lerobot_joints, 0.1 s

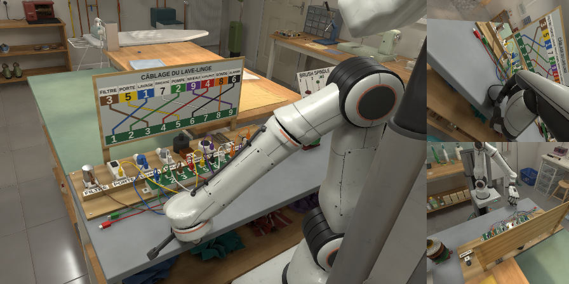R joints -60 0 141 -79 67 78, 373 190 13, 5 -42 -90, 100 -3 7, 2, tips 24 49 154, 26 81 157, 9 64 89, -14 61 80, -31 59 73. Torso joints 401. Base. Camera -200 540 727, 70 -50 -51, -55 -83 6
{"j1.pos": -59.7, "j2.pos": 0.2, "j3.pos": 141.0, "j4.pos": -78.9, "j5.pos": 67.3, "j6.pos": 78.4, "grip.pos": 1, "thumb_x.pos": 24.4, "thumb_y.pos": 49.0, "thumb_z.pos": 154.3, "index_x.pos": 25.7, "index_y.pos": 80.6, "index_z.pos": 156.6, "middle_x.pos": 9.4, "middle_y.pos": 63.9, "middle_z.pos": 89.5, "ring_x.pos": -14.0, "ring_y.pos": 60.7, "ring_z.pos": 79.7, "little_x.pos": -31.1, "little_y.pos": 58.9, "little_z.pos": 72.6, "t1.pos": 400.8, "forward.pos": 0.0, "left.pos": 0.0, "turn_left.pos": 0.0}

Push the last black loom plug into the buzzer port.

{"j1.pos": -60.8, "j2.pos": 2.2, "j3.pos": 141.8, "j4.pos": -81.9, "j5.pos": 67.2, "j6.pos": 79.2, "grip.pos": 0, "thumb_x.pos": 24.7, "thumb_y.pos": 55.0, "thumb_z.pos": 151.7, "index_x.pos": 26.9, "index_y.pos": 74.4, "index_z.pos": 153.5, "middle_x.pos": 9.4, "middle_y.pos": 63.9, "middle_z.pos": 89.4, "ring_x.pos": -14.4, "ring_y.pos": 61.1, "ring_z.pos": 79.9, "little_x.pos": -30.5, "little_y.pos": 58.9, "little_z.pos": 73.4, "t1.pos": 400.7, "forward.pos": 0.1, "left.pos": 0.1, "turn_left.pos": 0.0}
